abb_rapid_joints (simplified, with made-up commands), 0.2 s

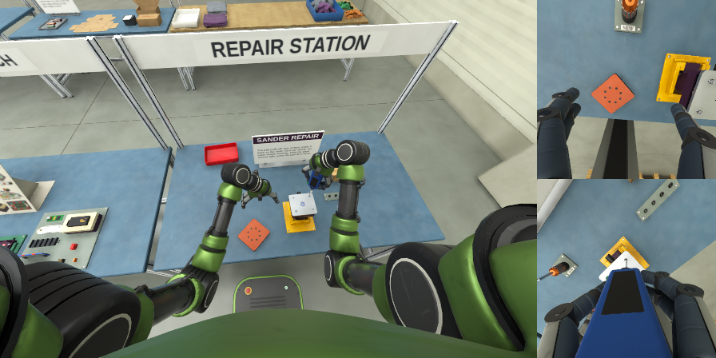R joints 9 6 122 36 -104 134, 485 -221 281, -1 0 -100, -59 -81 1, 35, tips 0 -27 144, 12 25 145, -12 25 146. L joints -22 4 111 36 -95 124, 443 6 210, 0 0 -100, 3 -100 0, 126, tips 0 72 146, 12 -71 147, -12 -71 147. Torso joints 813. Base. Head -4 58. Camera 101 -5 944, 53 -4 -85, -7 -100 0
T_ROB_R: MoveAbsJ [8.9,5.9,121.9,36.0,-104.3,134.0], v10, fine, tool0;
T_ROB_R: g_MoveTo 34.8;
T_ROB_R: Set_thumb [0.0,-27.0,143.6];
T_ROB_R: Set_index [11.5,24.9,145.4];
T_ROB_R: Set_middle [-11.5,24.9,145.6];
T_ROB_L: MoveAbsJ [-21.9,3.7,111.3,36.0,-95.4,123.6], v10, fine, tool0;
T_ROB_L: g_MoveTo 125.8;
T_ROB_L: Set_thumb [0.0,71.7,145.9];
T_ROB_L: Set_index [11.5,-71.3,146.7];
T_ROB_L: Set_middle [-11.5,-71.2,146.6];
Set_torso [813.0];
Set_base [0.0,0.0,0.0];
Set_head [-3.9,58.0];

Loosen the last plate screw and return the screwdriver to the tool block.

T_ROB_R: MoveAbsJ [9.0,5.6,121.4,36.2,-103.9,133.7], v10, fine, tool0;
T_ROB_R: g_MoveTo 20.0;
T_ROB_R: Set_thumb [0.0,14.3,121.0];
T_ROB_R: Set_index [11.5,-7.9,130.7];
T_ROB_R: Set_middle [-11.5,-7.9,130.8];
T_ROB_L: MoveAbsJ [-21.9,3.8,111.3,36.0,-95.4,123.6], v10, fine, tool0;
T_ROB_L: g_MoveTo 125.5;
T_ROB_L: Set_thumb [0.0,72.0,145.8];
T_ROB_L: Set_index [11.5,-70.7,146.7];
T_ROB_L: Set_middle [-11.5,-70.7,146.6];
Set_base [0.0,0.1,0.0];
Set_head [-4.0,58.1];
